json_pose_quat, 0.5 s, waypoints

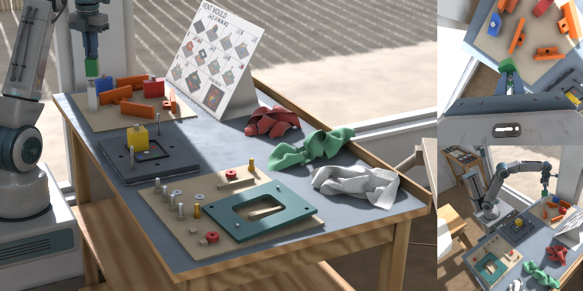R 379 437 1036, 0 1 -100, 66 -75 0, 12. Base. Camera -124 -1539 1674, 38 82 -43, 91 -43 0
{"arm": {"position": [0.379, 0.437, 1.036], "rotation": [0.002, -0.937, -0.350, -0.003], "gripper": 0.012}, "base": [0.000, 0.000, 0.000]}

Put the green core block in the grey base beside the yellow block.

{"arm": {"position": [0.397, 0.239, 1.044], "rotation": [0.000, -0.994, -0.106, 0.001], "gripper": 0.000}}
